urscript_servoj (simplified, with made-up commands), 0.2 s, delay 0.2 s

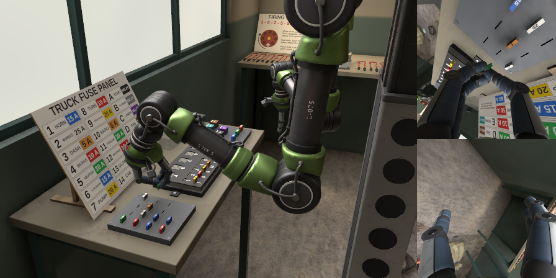R joints 57 -6 114 -6 -109 -9, 299 -581 2, 34 -52 -78, 55 -57 61, 126, tips 0 -75 146, 12 74 147, -12 74 147. L joints 7 -5 126 3 -92 -144, 442 202 72, -5 -42 -90, 80 52 -29, 0, tips 0 4 143, 12 -7 147, -12 0 144. Torso joints 608. Base. Camera 12 938 572, 33 -85 -41, -93 -36 0
right: servoj([0.9992, -0.1038, 1.9830, -0.1062, -1.8983, -0.1556])
right: rq_move(0)
right: set_thumb([0.000, -0.075, 0.146])
right: set_index([0.012, 0.074, 0.147])
right: set_middle([-0.012, 0.074, 0.147])
left: servoj([0.1230, -0.0894, 2.1951, 0.0479, -1.6125, -2.5125])
left: rq_move(255)
left: set_thumb([0.000, 0.004, 0.143])
left: set_index([0.012, -0.007, 0.147])
left: set_middle([-0.012, 0.000, 0.144])
set_torso([0.608])
set_base([0.000, 0.000, 0.0000])

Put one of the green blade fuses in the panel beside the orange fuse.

left: servoj([-0.1796, -0.0870, 2.2184, -0.0934, -1.7320, -2.2297])
left: rq_move(254)
left: set_thumb([0.000, -0.013, 0.134])
left: set_index([0.012, 0.013, 0.137])
left: set_middle([-0.012, 0.011, 0.138])
